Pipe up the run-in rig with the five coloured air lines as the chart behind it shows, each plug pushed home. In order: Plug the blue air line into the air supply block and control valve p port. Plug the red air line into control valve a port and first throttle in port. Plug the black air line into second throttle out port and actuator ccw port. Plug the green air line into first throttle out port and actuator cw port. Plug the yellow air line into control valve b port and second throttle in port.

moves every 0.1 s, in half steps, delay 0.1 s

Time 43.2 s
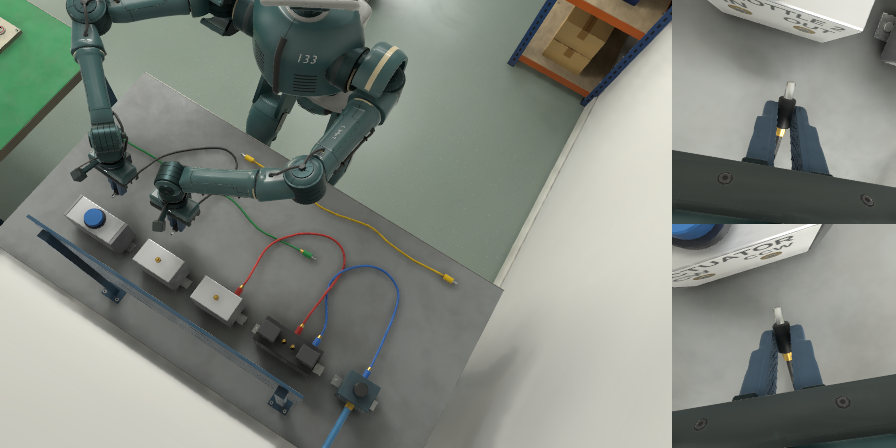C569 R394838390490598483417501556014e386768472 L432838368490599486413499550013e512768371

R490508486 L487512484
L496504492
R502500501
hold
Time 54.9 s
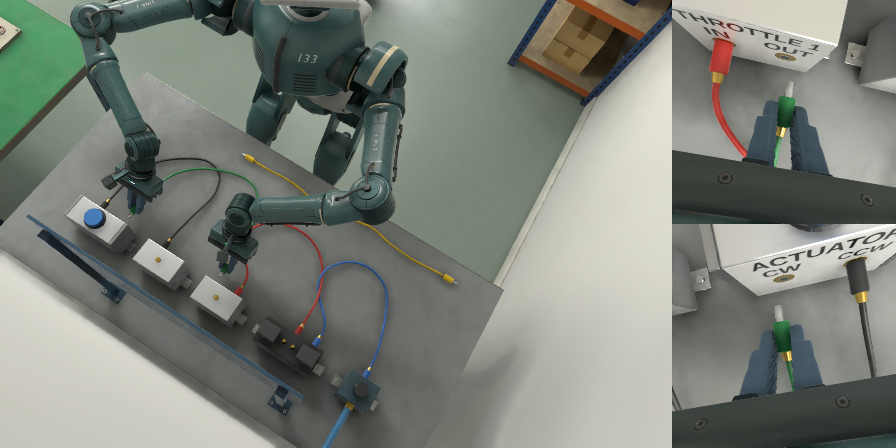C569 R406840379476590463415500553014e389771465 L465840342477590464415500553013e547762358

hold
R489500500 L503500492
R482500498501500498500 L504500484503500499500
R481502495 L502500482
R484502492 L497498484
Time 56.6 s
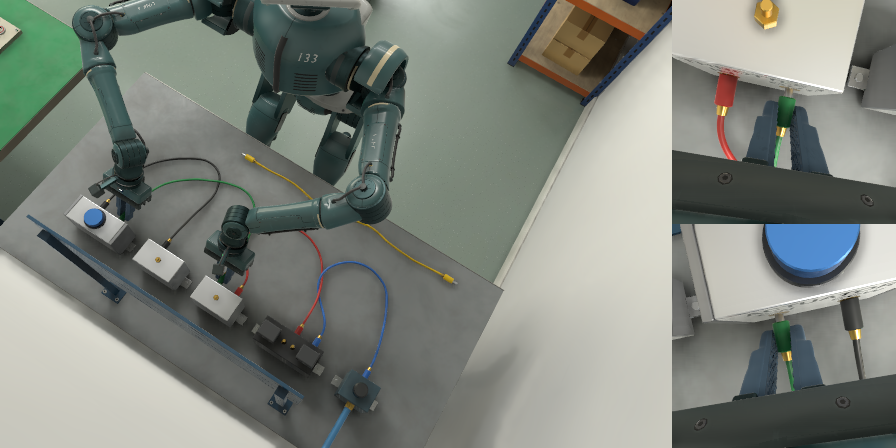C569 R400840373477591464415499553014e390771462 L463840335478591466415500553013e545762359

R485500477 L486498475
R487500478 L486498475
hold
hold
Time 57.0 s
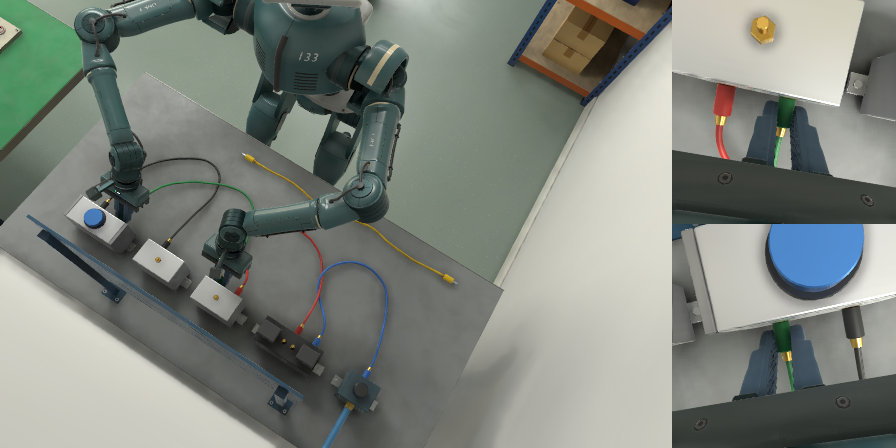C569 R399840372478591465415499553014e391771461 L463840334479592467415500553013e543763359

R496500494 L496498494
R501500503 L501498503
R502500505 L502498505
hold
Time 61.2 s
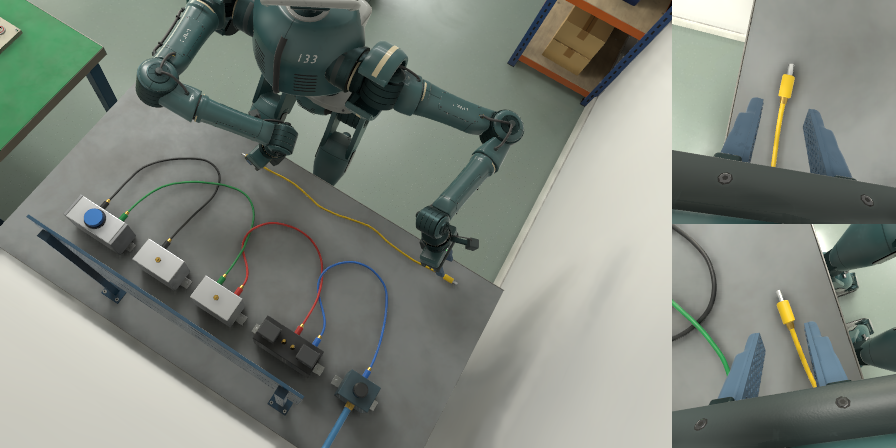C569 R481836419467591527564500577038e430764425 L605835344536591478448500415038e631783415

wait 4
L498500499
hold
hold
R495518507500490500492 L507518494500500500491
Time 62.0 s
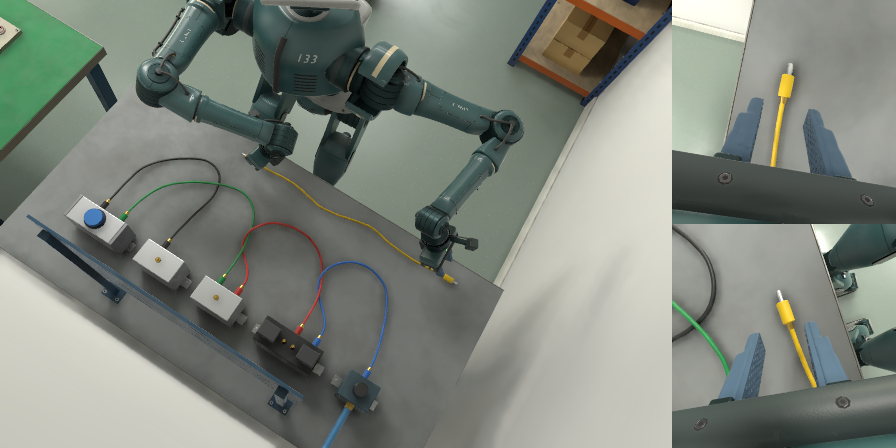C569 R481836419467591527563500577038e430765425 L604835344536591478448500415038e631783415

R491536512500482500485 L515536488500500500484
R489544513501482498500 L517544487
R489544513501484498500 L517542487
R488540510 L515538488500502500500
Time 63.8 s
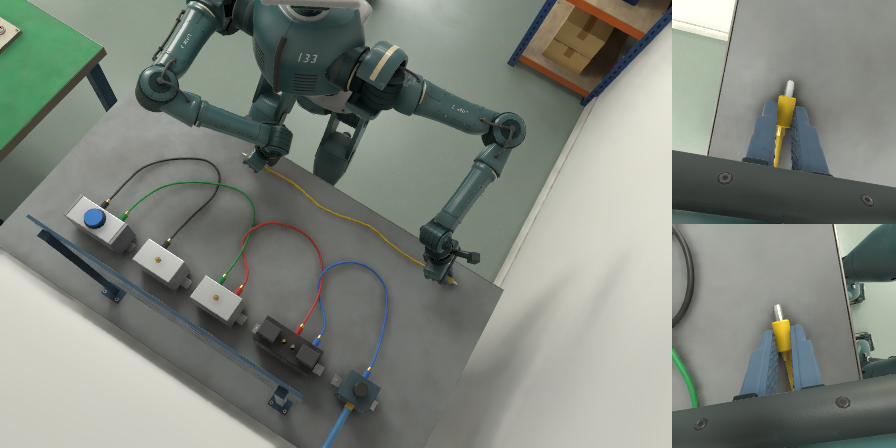C569 R477850424464591522552500585013e428771425 L610849340536590477447500415013e631780412

R491460484500486500500 L475460497502512501500
R486436469500476500500 L448436491500524500500
R479430454500464500500 L419428487500536500500e494498481
R473434441499456502500 L399434484500544500500e489496466
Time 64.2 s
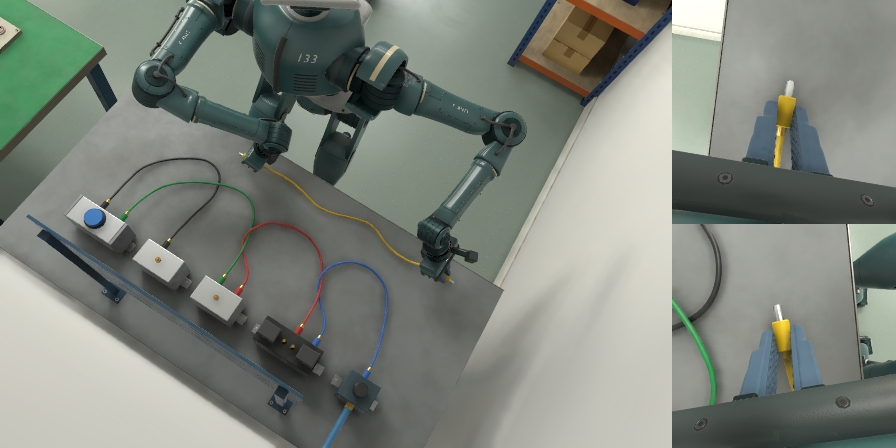C569 R475840418462591517540500592013e427763426 L602840339533591473436500423013e630779411

R470442431499454502500 L387442482500548500500e481486448
R469452427500452500500 L379452481498550499500
R467464428502450501500 L377464480500550500500
R466474425499446502500 L372474483500552500500
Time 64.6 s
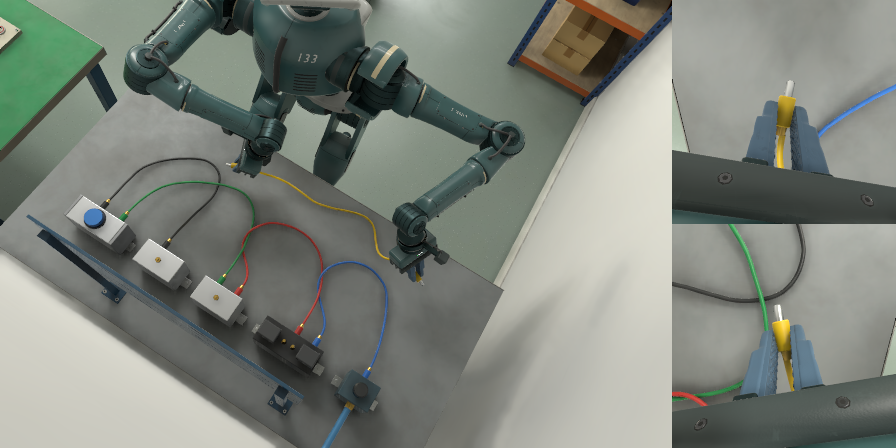C569 R469829406458591504510500599013e425756428 L581829336523590464416500446013e627776402

R466484424499446502500 L370484482499554502500
R466496424500446500500 L370496482499554502500
R467508422500446500500 L371508480500554500500
R469520422500446500500 L371518480498554499500e434472431
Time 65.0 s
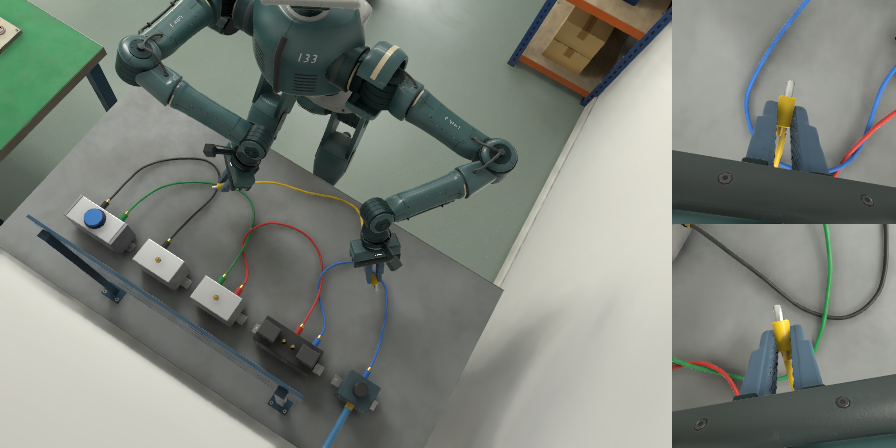C569 R462826389459590487470500595013e421754431 L553825332507590458401500484013e617769386

R468528424500446500500 L375526480499554502500e426474436
R466532425500448500500 L379532476499552502500e423480442
R465538423500450500500 L383536472499550502500e419490447
R466538425500456500500 L395538467500544500500
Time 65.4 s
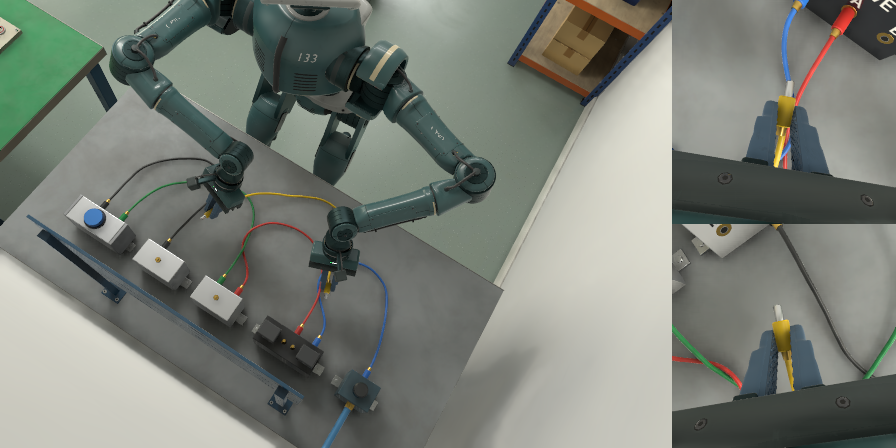C569 R453832370469590471432500573013e416759433 L522831327487590459404500529013e596764368

R469536435500466500500 L417534465500534500500
R473530447500474500500 L440528465497524501500
R479524460498482499500 L460524470497516501500
R487516476498492499500 L478516479499508502500
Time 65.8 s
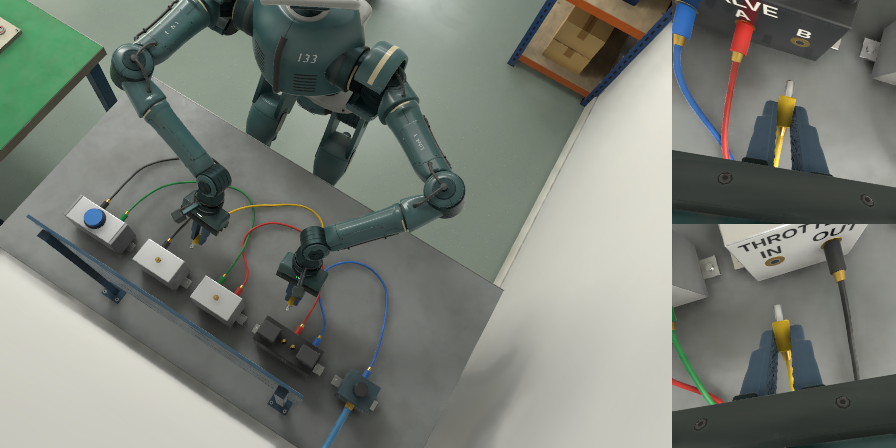C569 R447839357476590465417500556013e416764432 L506838321479590462413500549013e585764363

R495508492500498500500
L500500496
L501498498
hold
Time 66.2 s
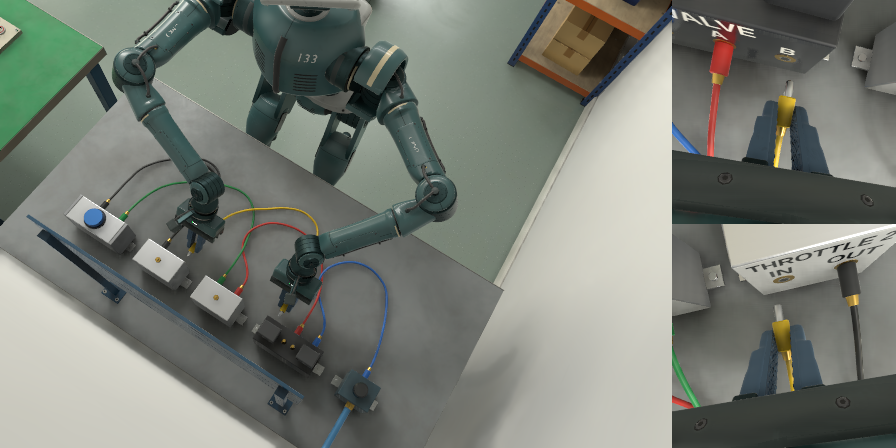C569 R445841354478590463415500553013e416766432 L503840318476590463415499552013e583765362

hold
R492498499 L505500491501502498500
R482498498 L506502485
R481498495 L502502484
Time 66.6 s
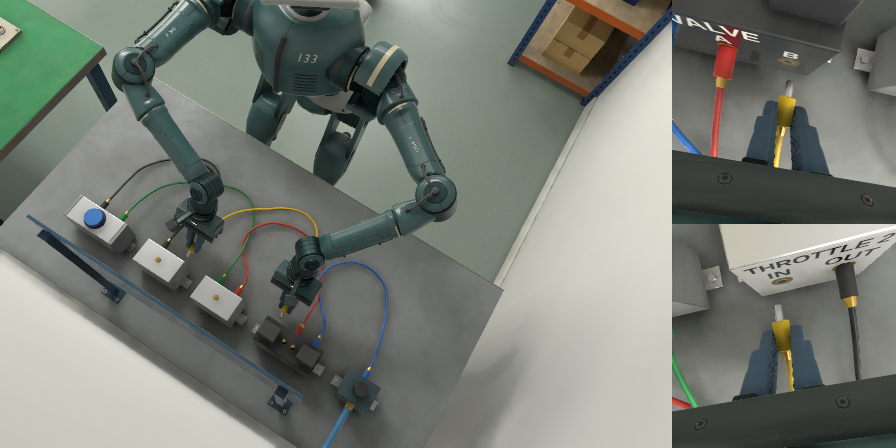C569 R444840354477590463415500553013e416766432 L503840317477590463415500553013e583765362

R486500493 L499502487
R491500490 L495500490
R493500489 L495500492
R495500492 L495500490
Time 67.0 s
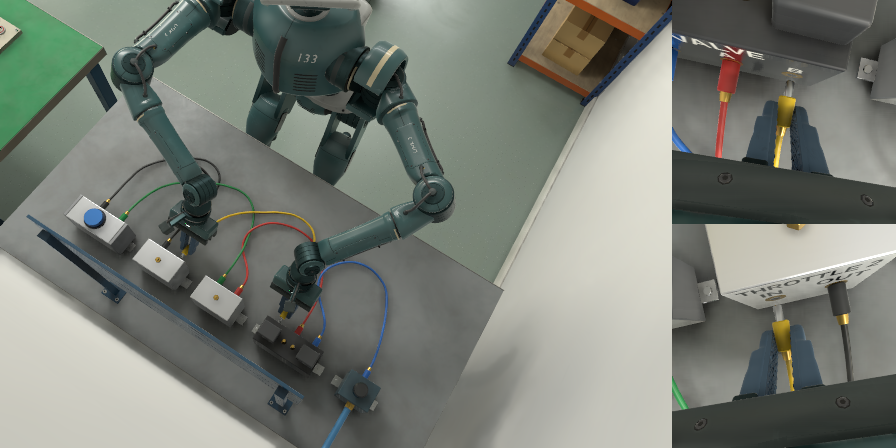C569 R441840352477590463415500553013e415766433 L503840314477590463415500553013e581766361

R495500492 L495502492
R495500492 L495500492
R495500492 L495500492
R496498492
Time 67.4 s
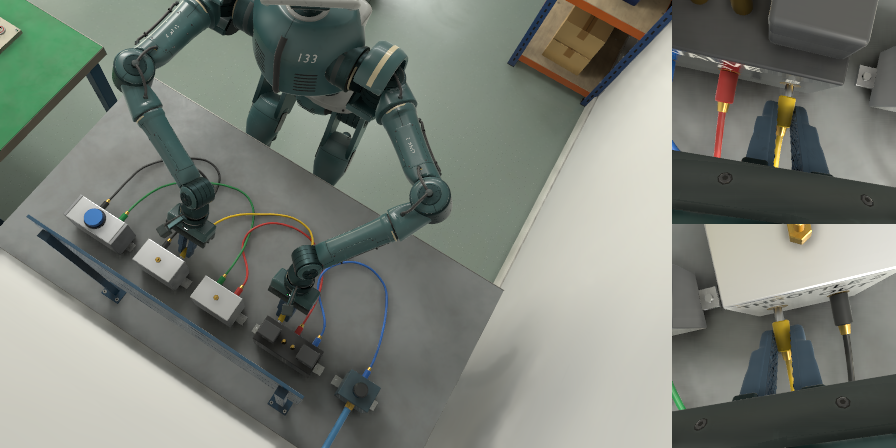C569 R440841350478590463415500553013e416767432 L501840312477590464415500553013e579766361

L498500495
hold
hold
R495498490 L495500490
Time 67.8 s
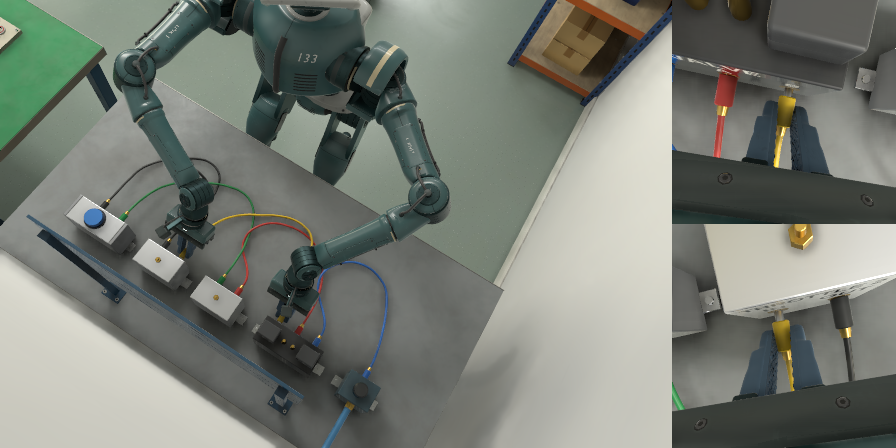C569 R440841350478590464415500553013e416767432 L501840312477590463415500553013e579766360

R489498483 L491500484
R489498479 L488500481
R487500476 L486500475
R488500481 L489500479
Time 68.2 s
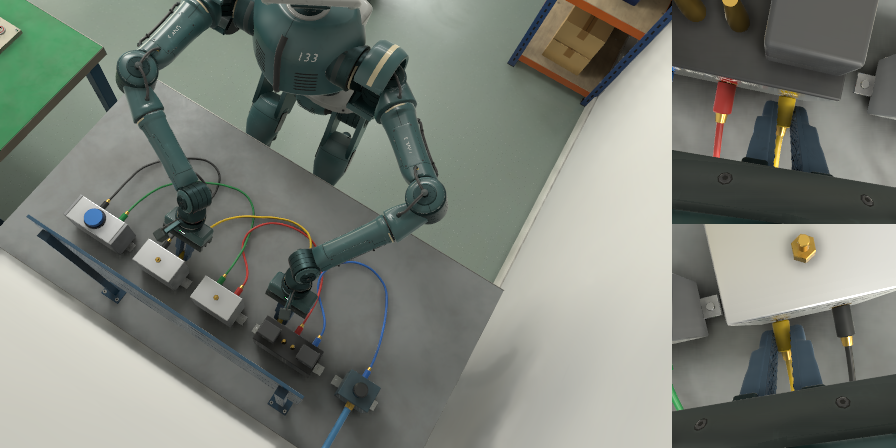C569 R439840348478591464415500553013e417768431 L500840310478591464415500553013e577766360

hold
R491500484
hold
R492500486 L491500484
R498500495 L496500492
R503500503 L502500501
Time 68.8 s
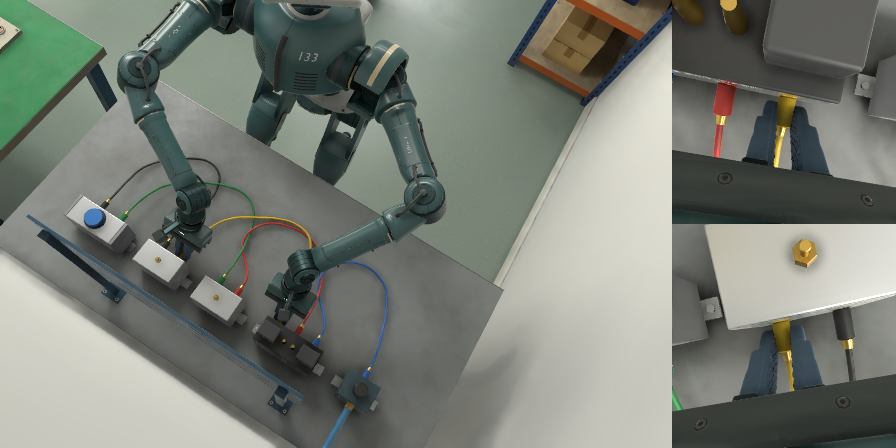C569 R439840348478591465415500553013e418768431 L500840310478591464415500553013e576766360

R504500506 L503500503
hold
hold
R500498500500500500500 B500500500
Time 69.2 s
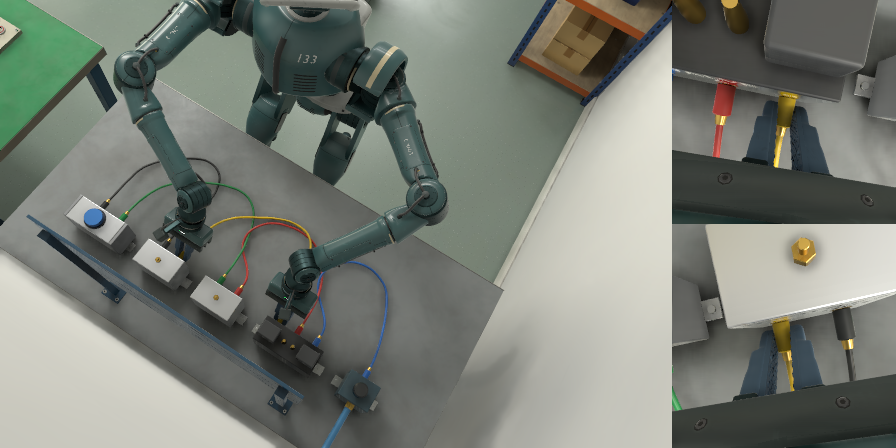C569 R439841348477590463415501553013e416767432 L500840310477590463415500553013e578766360

hold
hold
L501498503
R500500500500500500513 L501498503500500500512
hold
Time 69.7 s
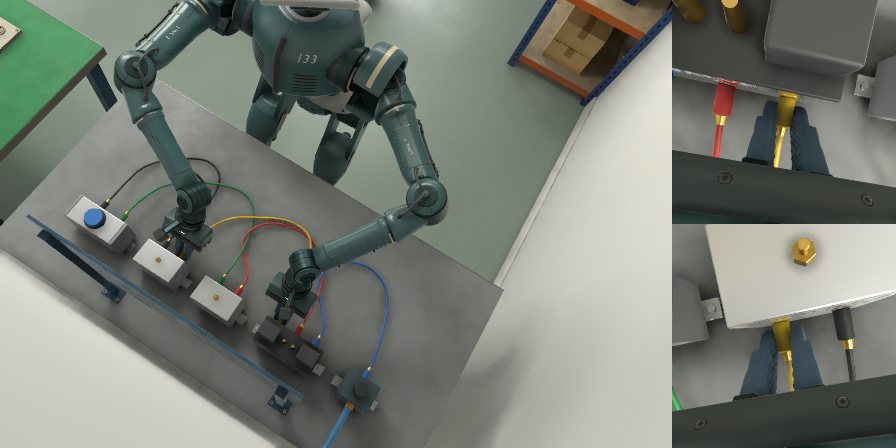C569 R439840348478590463415501553017e417768431 L500840310477590463415500553013e578766360

hold
hold
R501498503500500500503 L502500501500500500504
R506478517 L508478514
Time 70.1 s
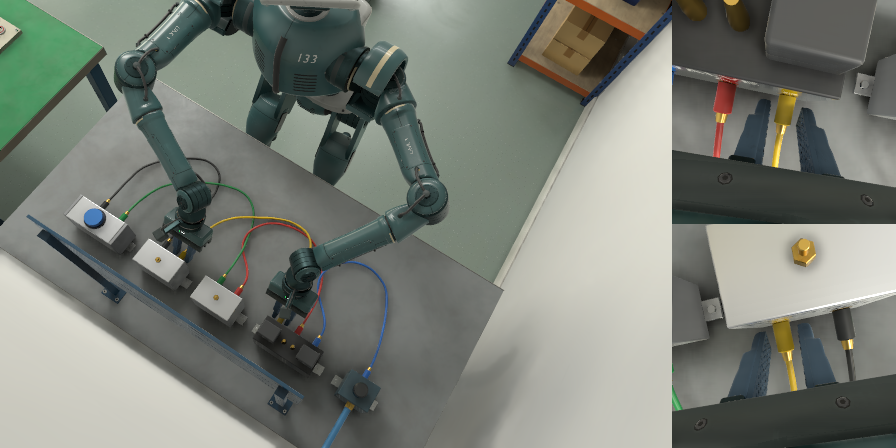C569 R439840348478590463415501553029e417768431 L501840311477590463415500553029e578766360

R513452535500500500511 L515452529500500500511
R515430557 L522430549
R514418578500500500516 L529418566500500500516
R512418590 L532418576
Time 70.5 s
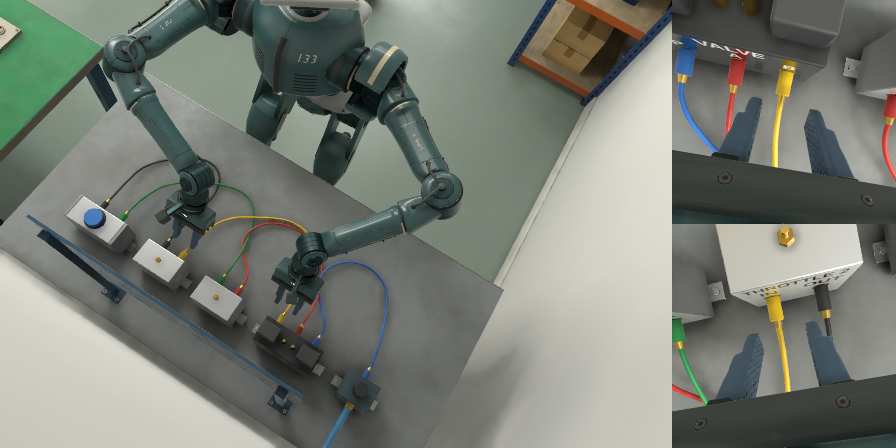C569 R441829357478590463415501553045e412761435 L504829318476590463415500553045e585763363

R510422593502500501516 L533422578503500499516
R507436586502500501500 L529434571
R505448572502500501507 L525448560501500498507
R504460557 L519460547
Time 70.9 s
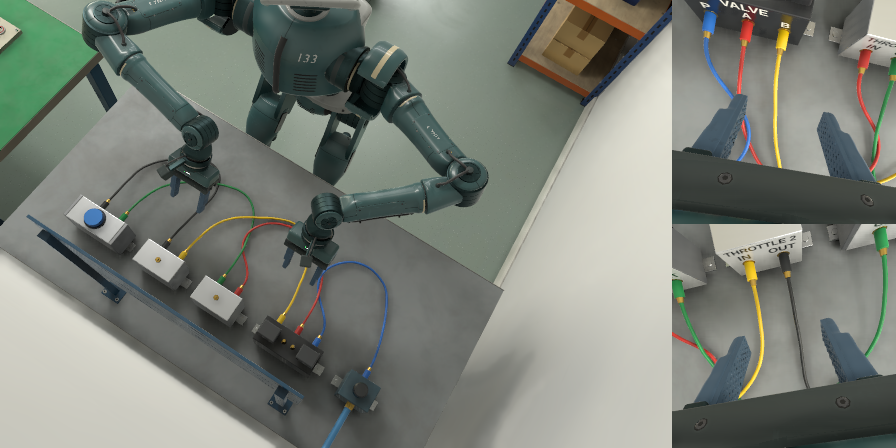C569 R443813376477590462415500552069e404749447 L511813334477590463416500554069e596759369

R504470542 L513472535
R500486523 L508486518
R499496508
R500500500 L500500500
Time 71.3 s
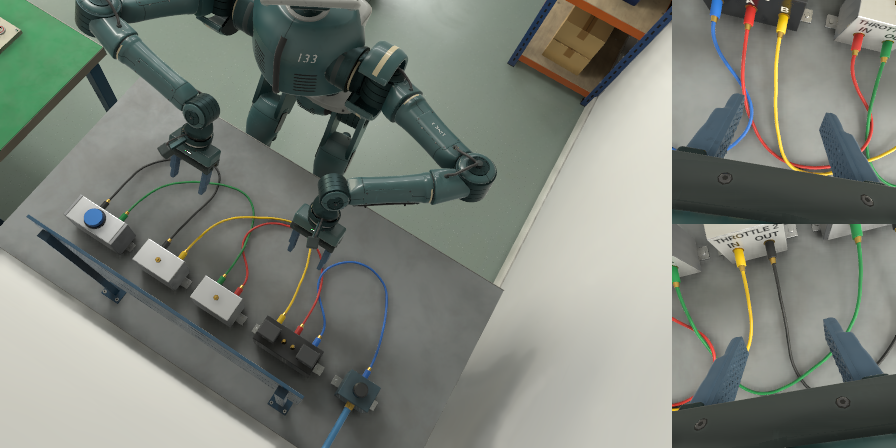C569 R444808384477590463415500552070e401744453 L514808341477590463416501554070e601759372

hold
hold
hold
hold
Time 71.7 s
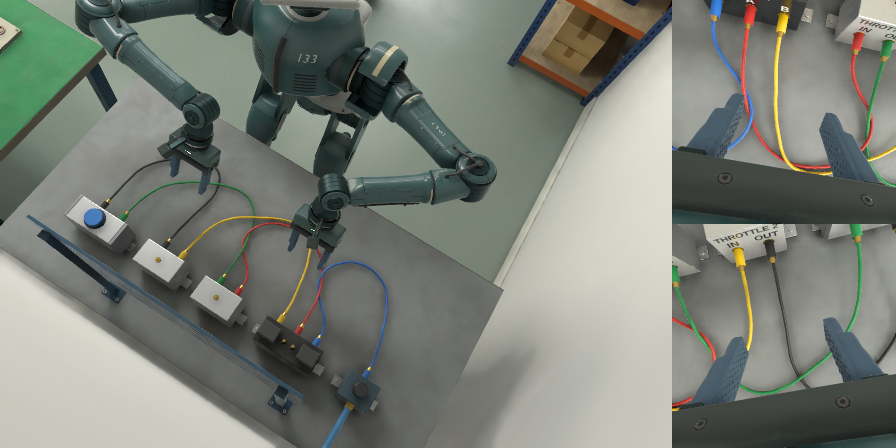C569 R444808384477590463415500552070e401744453 L514808341477590463416501554070e601759372

hold
hold
hold
hold
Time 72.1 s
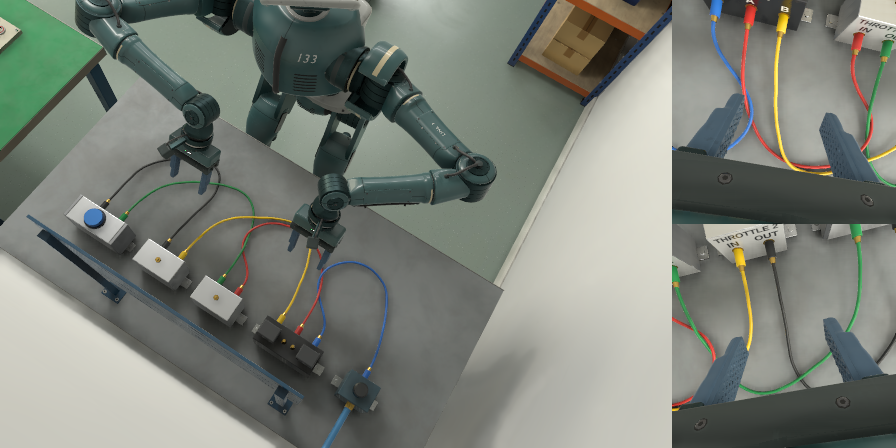C569 R444808384477590463415500552070e401744453 L514808341477590463416501554070e601759372

done
